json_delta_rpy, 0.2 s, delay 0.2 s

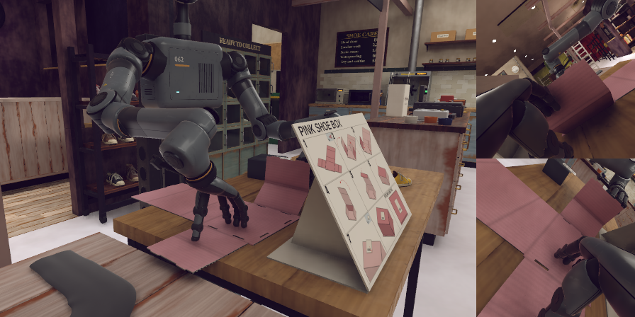R 592 -275 819, 2 -2 -100, -15 99 -3, 96, tips 17 -13 122, 29 106 123, 6 107 124, -18 107 121. L 593 51 877, 8 -60 -80, -14 78 -61, 56, tips 17 -8 124, 27 -80 125, 6 -82 124, -16 -84 121. Base. Camera 1129 -696 1119, -72 66 -20, 67 74 1

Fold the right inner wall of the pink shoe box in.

{"right": {"middle": {"middle_x": 0.0, "middle_y": 0.0, "middle_z": 1.4}}, "left": {"position": {"x": 4.2, "y": -19.6, "z": -0.9}, "rotation": {"roll": -3.5, "pitch": -0.3, "yaw": 0.4}, "thumb": {"thumb_x": -2.3, "thumb_y": 23.5, "thumb_z": 2.8}, "index": {"index_x": 1.2, "index_y": -16.7, "index_z": 2.1}, "middle": {"middle_x": 0.0, "middle_y": -9.9, "middle_z": 2.4}}}
